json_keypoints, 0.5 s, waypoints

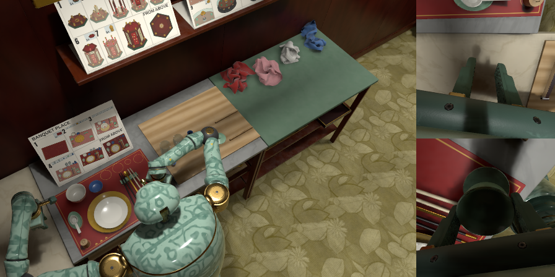R 377 -111 73, 1 1 -100, -75 -66 -1, 71. L 472 391 194, -1 0 -100, -96 26 1, 29. Base. Camera -292 161 1627, 41 -34 -84, -60 -80 3
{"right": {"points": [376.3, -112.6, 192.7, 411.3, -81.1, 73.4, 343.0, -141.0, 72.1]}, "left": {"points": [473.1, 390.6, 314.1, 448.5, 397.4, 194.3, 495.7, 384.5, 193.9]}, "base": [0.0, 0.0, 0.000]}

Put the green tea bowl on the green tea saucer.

{"right": {"points": [377.7, -113.7, 173.0, 407.4, -85.9, 53.5, 347.9, -137.2, 52.6]}, "left": {"points": [473.1, 390.5, 314.1, 448.4, 397.3, 194.3, 495.6, 384.4, 193.9]}, "base": [0.0, 0.2, 0.000]}
